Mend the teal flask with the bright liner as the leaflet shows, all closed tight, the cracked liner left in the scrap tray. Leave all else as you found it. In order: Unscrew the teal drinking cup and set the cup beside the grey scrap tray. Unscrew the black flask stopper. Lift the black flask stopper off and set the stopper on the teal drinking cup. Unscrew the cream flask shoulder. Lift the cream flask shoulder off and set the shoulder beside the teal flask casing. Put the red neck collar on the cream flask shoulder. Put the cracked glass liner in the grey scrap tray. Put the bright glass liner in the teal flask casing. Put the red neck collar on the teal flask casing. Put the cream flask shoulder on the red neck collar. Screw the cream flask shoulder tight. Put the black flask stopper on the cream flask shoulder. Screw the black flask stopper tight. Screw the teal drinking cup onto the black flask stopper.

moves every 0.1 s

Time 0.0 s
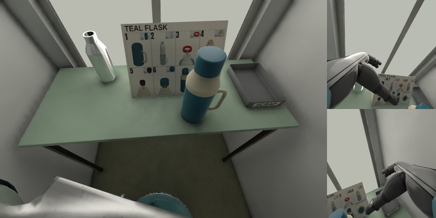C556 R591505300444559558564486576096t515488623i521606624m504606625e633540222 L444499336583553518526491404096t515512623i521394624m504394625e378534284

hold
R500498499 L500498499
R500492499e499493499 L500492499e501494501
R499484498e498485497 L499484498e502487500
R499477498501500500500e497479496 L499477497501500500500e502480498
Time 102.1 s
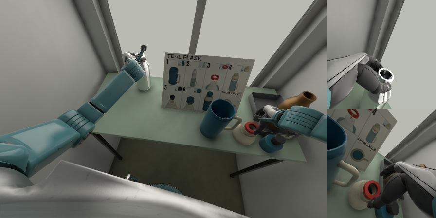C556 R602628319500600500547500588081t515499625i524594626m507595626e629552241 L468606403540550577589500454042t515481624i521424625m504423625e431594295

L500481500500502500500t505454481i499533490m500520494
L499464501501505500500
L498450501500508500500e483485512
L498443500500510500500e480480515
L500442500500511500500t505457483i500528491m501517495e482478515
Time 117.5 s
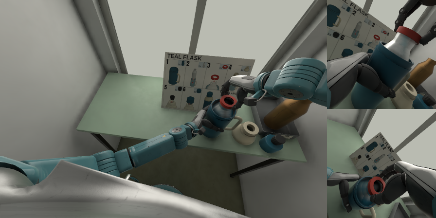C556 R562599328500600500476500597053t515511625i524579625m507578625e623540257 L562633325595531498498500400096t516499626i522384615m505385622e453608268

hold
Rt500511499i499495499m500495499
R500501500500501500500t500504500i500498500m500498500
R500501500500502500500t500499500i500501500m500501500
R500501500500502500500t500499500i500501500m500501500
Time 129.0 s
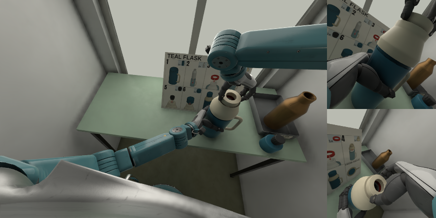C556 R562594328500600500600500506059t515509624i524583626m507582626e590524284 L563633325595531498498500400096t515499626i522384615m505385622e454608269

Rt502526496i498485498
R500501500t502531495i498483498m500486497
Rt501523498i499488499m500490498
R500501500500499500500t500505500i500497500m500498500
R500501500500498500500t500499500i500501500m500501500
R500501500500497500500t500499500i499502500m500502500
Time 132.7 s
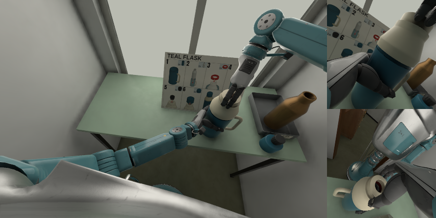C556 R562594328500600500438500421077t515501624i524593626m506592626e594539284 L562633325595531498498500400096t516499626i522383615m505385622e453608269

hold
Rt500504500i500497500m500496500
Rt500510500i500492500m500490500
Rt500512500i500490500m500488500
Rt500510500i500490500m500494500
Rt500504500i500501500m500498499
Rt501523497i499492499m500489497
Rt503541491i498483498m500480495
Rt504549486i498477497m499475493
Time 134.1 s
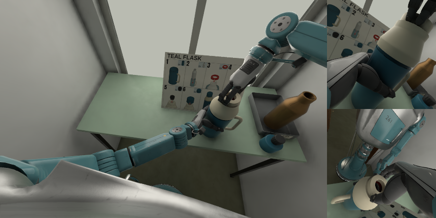C556 R562594328501600500412501452058t515511625i525583626m506584625e604539278 L562633325595531498498500400096t516499626i522383615m505385622e453608269

R500501501500553501500t502534492i498484498m500481496e541496462
R501501501501553501500t502528495i498488499m500484497
R501501501501552500500t501523497i498490499m500487498
R501501501500550501500t501520497i498491499m500488498e521481472
R501501501500543501500t501521497m500487498
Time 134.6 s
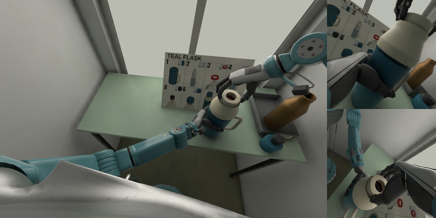C556 R562594328501600499410501543059t515510624i524584625m507584625e620533261 L563633325595531498498500400096t516499626i522383615m505385622e454608269

R501501501500537500500t502529495i498487499m500483497e505475489
R501501500500535500500t503542489i498480497m499477494
R501501500500534500500t504549484i498476496m499473492e501491496
R501501500500534500500t504549484e503508497
R501501500500536500500t504547485e502522501
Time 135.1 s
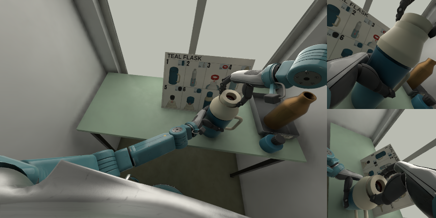C556 R562595328500600499453501589058t516511624i525583625m506584625e622527257 L563634325595531498498500400096t516499626i522383615m505385622e454608269

R501501501500543500500t503544488i497478497m499475494
R501501501500550500500t502538491i497481498m500478495
R501501501500553499500t502531494i498485499m500482497
R501501501500554499500t501525496i498488499m500485497
R501501501500554500500t500521497i498490499m500487498e465501537
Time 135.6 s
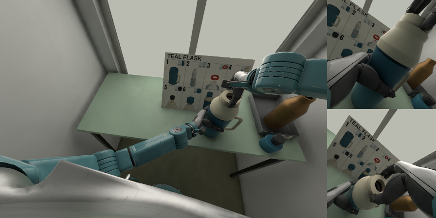C556 R562595328500600499538501592059t516510624i524584625m506584626e615533268 L563634325595531498498500400096t516499626i522383615m505385622e454608269

R501501500500554500500t500520497
R501501500500554499500t501528496i498487499m500484497e461497532
R500501499499552499500t502539491i498482498m499479495e459484528
R500500499499545499500t503546486i498478496m499475493e461476522
R501500500500536499500t503548485i498476496m499474493e470479514
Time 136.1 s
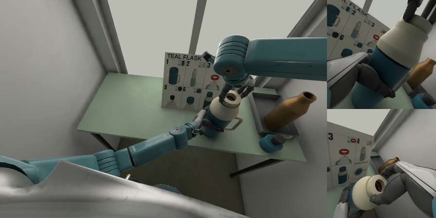C556 R562595328500600499597500525058t516511624i524583625m506584625e595528283 L563633325595531498498501400096t516499626i522383615m505385622e454608269

R501500500500521500500
R501500500500508500500t503545487i497478497m500475493
Rt502541489i497481497m500478494
Rt501534492i498484498m500481495
Rt500528495i498487499m500484497
Rt500515499i499493500m500492499
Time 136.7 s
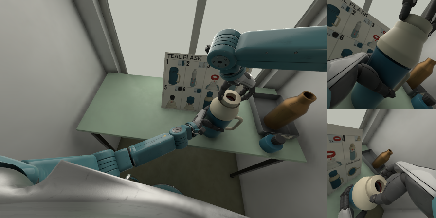C556 R562595328500600500600500505059t516510624i524583625m506584626e591526285 L563633325595531498498501400096t516499626i522383615m505385622e454608269

R500500499500498500500t500501500i499500500m500499500
R500500500500497500500t500499500i500501500m500501500
R500500500500496500500i500502500m500502500 Lt500455496i499512504
R500500500500489500500t499499500i500502500m500502500e504494497
R501501500500478500500t499499500i500503500m500503500
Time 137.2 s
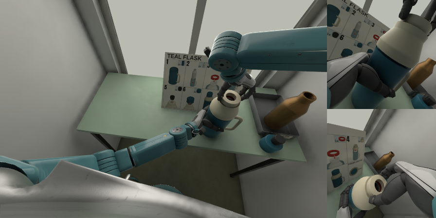C556 R562595328500600500599500517065t517507625i524586625m506586626e591525284 L563633325595531498498501400096t516498626i521384615m505385622e454608269

R501501500500465500500t499492499i500508500m500508500
R501500500500455501500t499490499i500509500m500509500e530491480
R500499500500449501500t499494500i500505500m500505500
R500500500500447500500t499499501i499500500m500500499e536494471
R500501500500447500500t500502501
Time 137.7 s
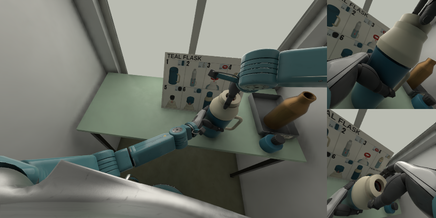C556 R562595328501600499552500586080t515499625i524594626m506593625e606521274 L563633325595531498498501400096t516498626i521383614m505385622e454608269

R500501500500448501500t500502500e534498466
R501500500500449501500t500502500i500499500
R501500500500450501500
R500500501500454501500e512494481
R500500501500461501500
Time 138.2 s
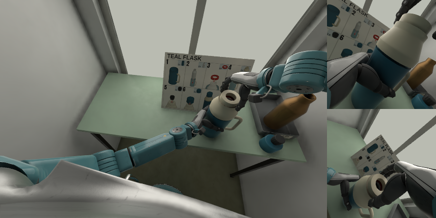C556 R562595328501600499466501594077t515501625i524592626m506593625e619520259 L562634325595531498498501400096t516498626i521383614m505385622e454608269

R501499502500468501500
R501500502500470501500e503507498
R501500502500469501500e507527499
R500500501500467500500e508539500
R500500500500466500500e503541504 Lt498455496i501512505
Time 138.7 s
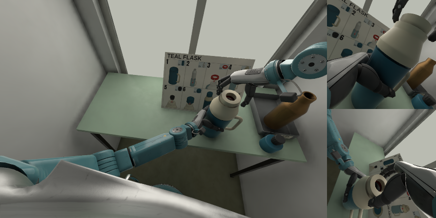C556 R562595328501600500421501561077t515501625i524592626m506593625e621527258 L562633325595531498498501400096t516498626i521383614m505385622e453608269

R500501500500460500500e494537513
R501501500500453500500
R500501501500448501500
R499501501500447500500
R499501501500447500500e462504537
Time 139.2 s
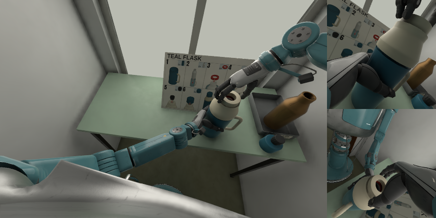C556 R562595328499600500402499478077t515501625i524592626m506593625e612541270 L563634325595531498498501400096t516498626i522383615m505385622e454608269

R500501500500447499500
R500500501500452499500e458494531
R500500501500460499500
R501499501500474498500
R501500501500489498500
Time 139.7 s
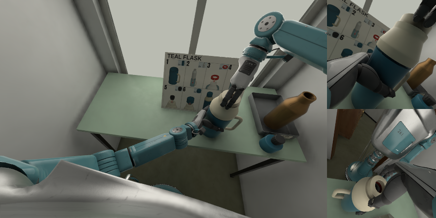C556 R562595328499600499438499422077t515501625i524592626m506593625e594540284 L563634325595531498498501400096t516498626i522383615m505385622e454608269

hold
hold
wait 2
Rm500499501
Rt500505500i500494500m500493501
Rt500511500i500489500m500488500
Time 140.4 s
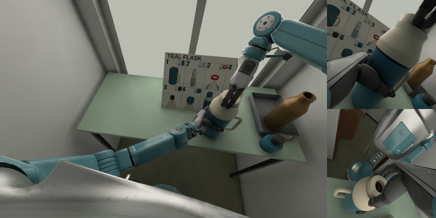C556 R562595328500600499438500421070t515504625i524589626m506589626e593540284 L563634325595531498498501400096t516498626i522383615m505385622e454608269

Ri500489500m500488500
Rt500510500i500496500m500499500
Rt500510500i500496500m500495499
Rt502529496i499487499m500485497
Rt504546488i498477497m499476493
Rt504547486i498476496m499475493
R500501500500509500500t504549484i497473495m499472492
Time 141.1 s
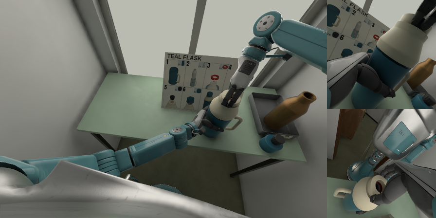C556 R562595328500600499438500421058t515510625i524583626m506584625e593540284 L563634325595531498498501400096t516498626i522383615m505385622e454608269

R500501500501523500500
R500501500501537500500t504548485i498474495m500473492e534499478
R500501501500547500500t503543488i498476496m501476494
R500501501500552500500t502537491i498480497m501479495e541496466
R501501501501554500500t501529494i498484498m500483496
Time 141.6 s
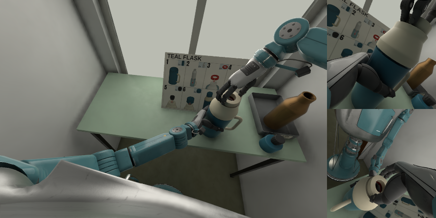C556 R562595328501600500403501477058t516510625i525583626m506584625e610539273 L563634325595531498498500400096t516498626i522383615m505385622e454608269

R501501501501553500500t501523497i498488499m500486498e533490464
R501501501501552501500t501519498i498490499m500488498
R501501501501547501500e517478476
R502501501500540500500t501526496i498487498m500485497
R502501501500536500500t502538491i498481497m499479495
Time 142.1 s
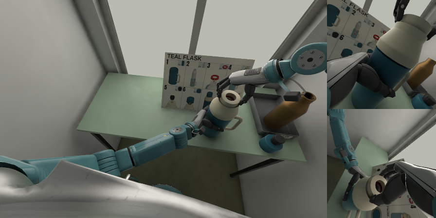C556 R561595328500600500420500560059t516509625i524583625m507584625e622531259 L563634325595531498498501400096t516498626i522383615m505385622e454608269

R502501500500535500500t503549485i497475495m499474492
R502501499500534500500t504550484i497475495m499473492e503499495
R501501500500534499500i497473495m500472492e502510499
R502501501500538499500t503545487i498475496m500474493
R502501501500544499500t502540489i498478496m500477494
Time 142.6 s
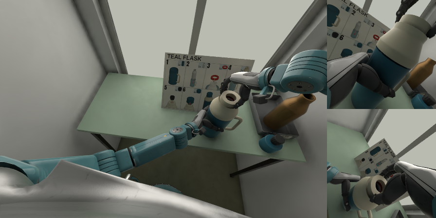C556 R561596328500600500471500596058t516510625i524583625m506584625e622530258 L563634325595531498498501400096t516498626i522383615m505385622e454608268

R501501501500550499500t501534493i498482498m500480496
R501501501500553499500t501526496i498486499m500484497e476503532
R501501500500554499500t500520497i498488499m500487498
R502501500500554499500t500518498i498489499m500488498e465502536
R501501500500553499500t500521497i498488499m500486497
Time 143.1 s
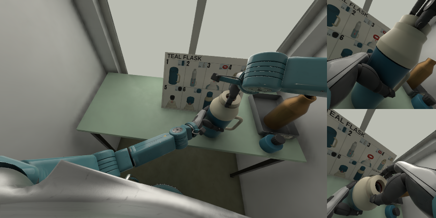C556 R562595328499600500560500580059t516509624i524583625m506584625e610532273 L563633325595531498498501400096t516498626i522383615m505385622e454608269

R501501499499553499500t501532494i498483498m500481496e462501530
R500501499499550500500t503546487i497476496m499475493e462489525
R500501499499544499500t503550484i497474495m499473492e465480519
R500500499500533499500e472482513
R500500499500517500500t503548486
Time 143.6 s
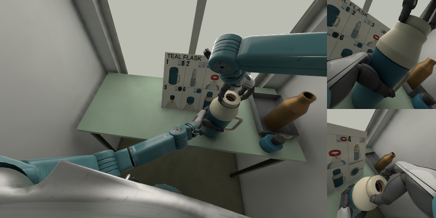C556 R562596328500600501599500510058t516510624i524582625m506583625e592527284 L563634325595531498498501400096t516498626i522383615m505385622e454608268

Rt502544488i497477496m500476494
Rt501538491i498480497m500479495
Rt500531494i498484498m500483496
Rt500522497i498488499m500487498
Rt500510500i499495500m500494500
R500500500499498500500t500501500i499500500m500500501
R500500500499497500500t500499500i500501500m500501500
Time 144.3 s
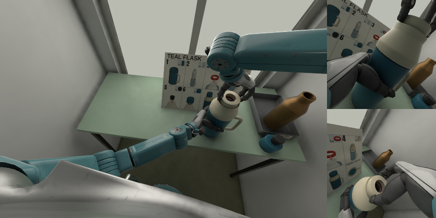C556 R562596328500600500600500506061t517508625i524583626m506584626e591527285 L563634325595531498498501400096t516498626i522383615m505385622e454608268

R500501500500496500500i500502500m500502500
R500501499500486500500t499499500i500502500m500502499
R500500500500474500500t499496500i500504500m500504500e514490491
R501500500500461500500t499490499i499510500m500509500
R500500500500452500500t499492500m500508500
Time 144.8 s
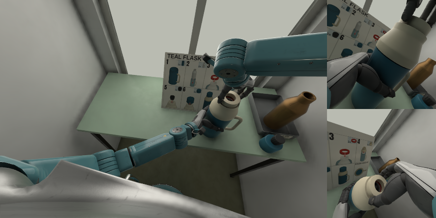C556 R562596328501600500591499541072t516503624i524590626m506590626e597523281 L563634325595531498498500400096t516498626i522383615m505385622e454608269

R500500500500449500500t499497500i499504500m500504500e535492474
R500500500499448500500t499501500i500498500m500499499
R500500500499447500500t500503500e537496466
R501500500500447501500
R501500500500449501500e527498467
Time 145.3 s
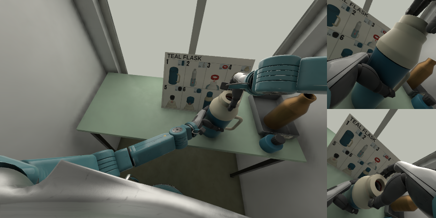C556 R562596328501600500519500598077t515501624i524592626m506592625e614521266 L563633325595531498498500400096t516498626i522383615m505385622e454608269

R501500500500451501500
R500500501500457501500e508491485
R501500502500465501500
R501499502500471501500
R501500502500472500500e504510498
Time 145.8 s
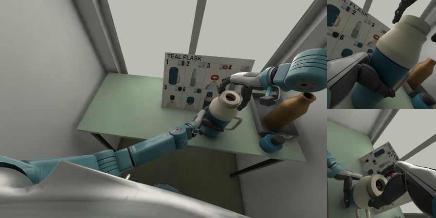C556 R562596327500600500449501586076t515501624i524592626m506592625e619518259 L563634325595531498498500400096t516498626i522383615m505385622e454608269

R501500502500470500500e508527498
R500501501500468500500e508539500
R500500500500467500500e503539504
R500500500500461500500e495537512
R500500500500453500500
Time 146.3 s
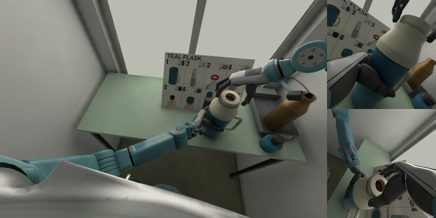C556 R562595328501600500409501542076t515501624i524592626m506592625e621535260 L563634325595531498498500400096t516498626i522383615m505385622e453608269

R500501500500448500500
R500501501500447500500
R500501501500447500500e462504538
R499501501500447499500
R500500501500452499500e458495531
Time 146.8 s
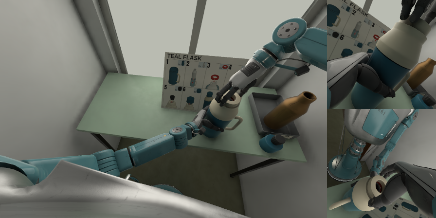C556 R562595328499600500413499451076t515501624i524592626m506592625e604541277 L563633325595531498498500400096t516498626i522383615m505385622e453608269

R500500501500460498500
R501499501500474498500
hold
hold
hold
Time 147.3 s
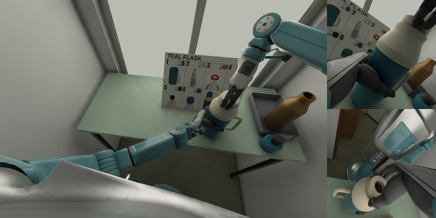C556 R562595328500600500438499421076t515501624i524592626m506592625e594540284 L563634325595531498498500400096t516498626i522383615m505385622e454608269

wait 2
Rt500501500m500499500
Rt500507500i500494500m500493500
Rt500512500i500489500m500488500
Rt500512500i500489500m500488500
Rt500499500i500496500m500495500
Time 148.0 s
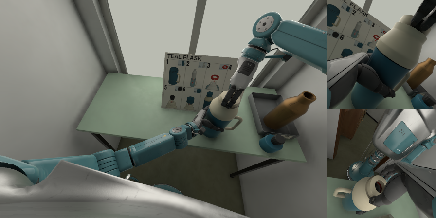C556 R562595328500600500438500421062t515507624i524584626m506584625e594540284 L563634325595531498498500400096t516498626i522383615m505385622e454608269

Rt500503500i500500499m500499500
Rt501524498i499491499m500490498
Rt503543491i498482497m500481495
Rt504551485i498476496m499476493
R500501500500509500500
R500501500500523500500t505550484i498474495m500474492
R500501500500537500500t505549485m500474493e533498478
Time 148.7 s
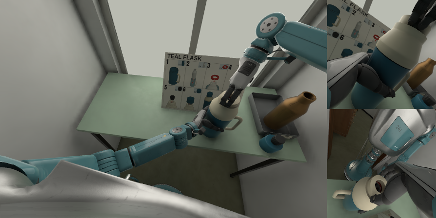C556 R562595328501600500427501432058t515510625i524583625m506584625e598540282 L563634325595531498498500400096t516498626i522383615m505385622e454608269

R500501500500547500500t505545487i498477496m500476494
R501501500500552501500t504539490i498480497m500480495
R501501501501554501500t503531494i498484499m500483497e539494463
R501501501501553500500t503525496i498487499m500486498
R501501501500552501500t502521497i498489499m500488498
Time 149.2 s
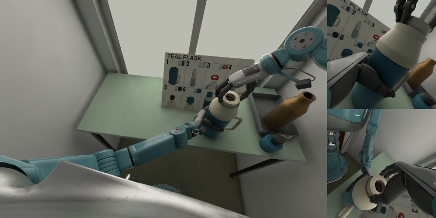C556 R562596328501600500401501515059t515509624i525583625m506584625e617537265 L563634325595531498498500400096t516498626i522383615m505385622e454608269

R501501501500547501500t502519498i498490499m500489498e517478476
R501501501501540500500t502523497i498487499m500486497
R501501500501535500500t502535493i498482498m499481496
R501501500500533500500t504547487i498476496m499475493
R501501499499533500500t504550485i497474495m499474493e502496496
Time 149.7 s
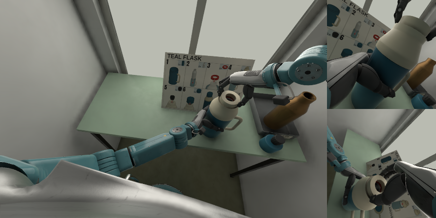C556 R562596328500600500436500577059t516509624i524583625m506583625e622526258 L563634325595531498498500400096t516498626i522383615m505385622e454608269

R501501500500534500500e503513498
R501501500500538500500t504547486i497475495m500475493e501524503
R501501500500545500500t503543488i498477496m500477494
R501501501500551500500t503538491i498480497m501480495
R501501501500554500500t502532494i498483498m501483496
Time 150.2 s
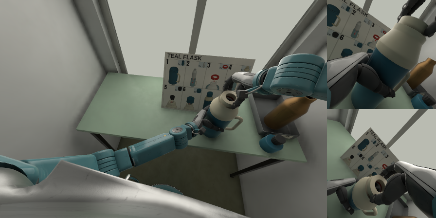C556 R562595328500600500505500600059t516510624i524583625m506583625e620533261 L563633325595531498498500400096t516498626i522383615m505385622e453608269

R501501500500554499500t501528495i498485498m501485497
R500501500500554499500t501526497i499486499m500486498e464499537
R500501500500554500500t501525497i499487499
R500501500500553500500t501528496i498486499m500485497e461493530
R500501499499550500500t502535493i498483498m500482496e459482527
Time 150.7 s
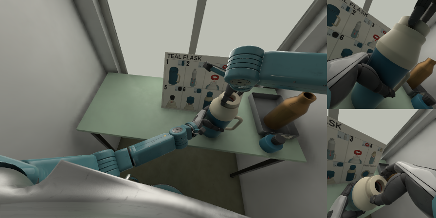C556 R562596328499600501586500552060t514509624i525582625m507583625e602534279 L563634325595531498498500400096t516498626i522383615m505385622e454608269

R500501499499544499500t505544489i497478497m499477494e464476520
R500501499500533500500t508547487i497476496m499475493e473482513
R500501499500518500500i496477496m498475493
R500501499t514545488i496479496m498476493
Rt517541491i495482497m497478495
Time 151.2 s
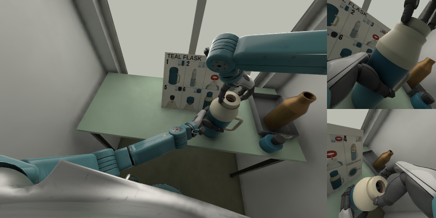C556 R562596328501600501600499507058t505510624i526581625m508584625e591527285 L563633325595531497496501400096t515498626i523383615m505385622e453608270

Rt519535494i495485498m498481496 Lt500455496i499512504
Rt516526497i497489499m498486497
Rt506511500i499495500m499494499
R500501499499501501500t495500499i501500500m501500500
R500501499499500501500t493499499i500501500m501501500
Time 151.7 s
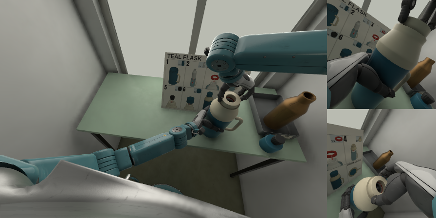C556 R562596328501600501600499508060t511509624i526582626m508585626e591527285 L563633325595531497496501400096t515499626i522384615m505385622e453608269

R500501499499499501500t494498499i500502500m500501500
Ri500502500m500502500
R500500500500498500500t499496500i500503500m500504500
R500492500t504492500i498509500m499509500e500488498
R501481500t507491501i497512500m499510500e499476496
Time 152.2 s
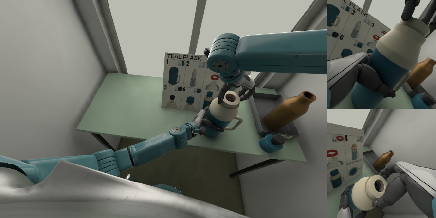C556 R562595328501600500600499510071t506504623i526588626m508590626e591525284 L563634325595531498498501400096t516498626i522384615m505385622e453608269

R508469498t507495501i498507500m499506500e506473491
R517461495t505499501i499501500m499501500e512467484
R531466490500498501500t503501500m499498499e522467476
R542477486500496500500t502501500m499498500
R550489484499495500500
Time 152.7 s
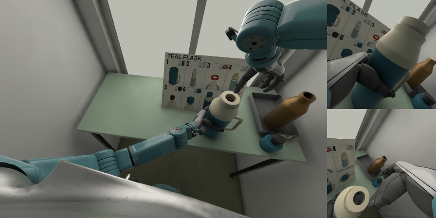C556 R574579324500600501599500513080t514499624i524594626m506595625e600510274 L563634325595531498498501400096t516498626i522384614m505385622e454608269

R552496483499494500500m500499500
R552499483500494500500
R551500483500495500500
R552500483500495500500
R552501484500495499500
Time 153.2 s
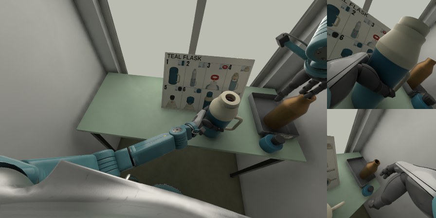C556 R601578315499600501597500523080t515499624i524594626m506594625e621513253 L563634325595531498498501400096t516498626i522383614m505385622e454608269

R552504483500495499500
R550509484500495500500
R544521485500495500500
R536534488500495499500
R524545493500495499500
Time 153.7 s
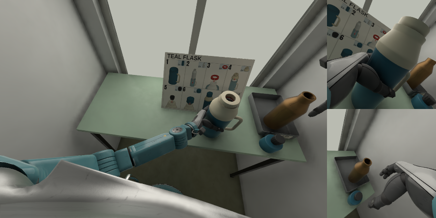C556 R625586307500600500595500532080t515499624i524594626m506594625e631523234 L563634325595531498498501400096t516498626i522383614m505385622e453608269

R513551497500495500500
R505554499500495500500e502524501
R501555500500495500500e501527505
R500555500500495500500e499524509
R500554501501495500500e498520510
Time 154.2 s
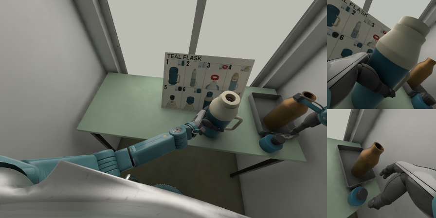C556 R629614306500600499591500541080t515499624i524594626m506594625e632536235 L563633325595531498498501400096t516498626i522383614m505385622e453608269

R500546501501495500500e497519510
R500537500501496500500e498518505
R500521500
R499508500
hold
